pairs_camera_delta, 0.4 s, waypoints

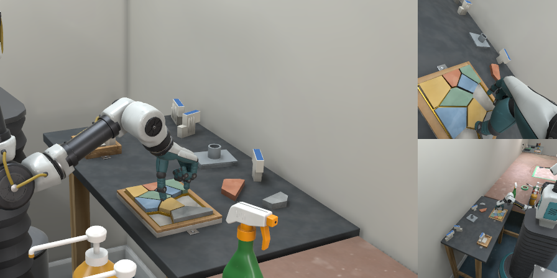R -79 119 1634, 2 95 31, 64 -25 73, 44, tips 15 6 125, 15 87 125, 7 44 72, -10 40 63, -22 39 56. Camera 764, 4 -93 -36

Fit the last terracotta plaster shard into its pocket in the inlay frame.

position x=+59 y=-27 z=+49 rotation rx=+21.4 ry=+16.6 rz=+25.2 grip=-1 thumb thumb_x=+0 thumb_y=+1 thumb_z=+0 index index_x=-1 index_y=+0 index_z=+0 middle middle_x=+0 middle_y=+0 middle_z=+1 ring ring_x=+0 ring_y=+0 ring_z=+3 little little_x=+1 little_y=-1 little_z=+3
